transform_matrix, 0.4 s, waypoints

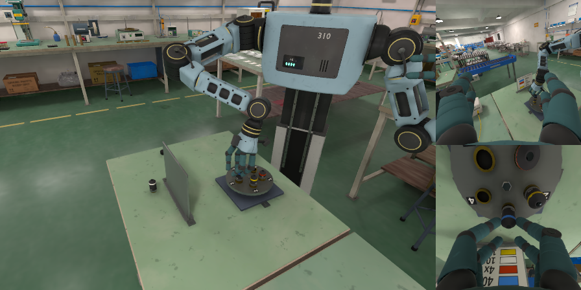R 348 -122 98, 25 -18 -95, 59 80 0, 21, tips 19 -18 131, 19 19 132, -19 18 131, -19 -18 131. L 309 290 476, 49 -87 -7, -87 -47 -16, 112, tips 19 66 131, 19 -66 131, -19 -66 131, -19 66 131. Base. Camera 975 134 596, -76 -40 -51, -47 88 2
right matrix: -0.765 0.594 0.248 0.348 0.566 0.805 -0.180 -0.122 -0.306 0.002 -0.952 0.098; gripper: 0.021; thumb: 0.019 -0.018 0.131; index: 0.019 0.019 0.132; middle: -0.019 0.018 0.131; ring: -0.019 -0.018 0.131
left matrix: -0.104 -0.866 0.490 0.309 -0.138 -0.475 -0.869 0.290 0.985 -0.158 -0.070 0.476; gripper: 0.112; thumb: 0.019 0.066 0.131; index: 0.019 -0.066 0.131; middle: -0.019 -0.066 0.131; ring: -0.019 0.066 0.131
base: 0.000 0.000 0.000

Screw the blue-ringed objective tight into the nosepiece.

right matrix: 0.068 0.997 -0.022 0.334 0.950 -0.071 -0.305 -0.128 -0.306 0.000 -0.952 0.097; gripper: 0.005; thumb: 0.018 -0.010 0.128; index: 0.019 0.006 0.127; middle: -0.019 0.007 0.127; ring: -0.019 -0.006 0.127
left matrix: -0.105 -0.866 0.490 0.309 -0.138 -0.475 -0.869 0.291 0.985 -0.159 -0.070 0.476
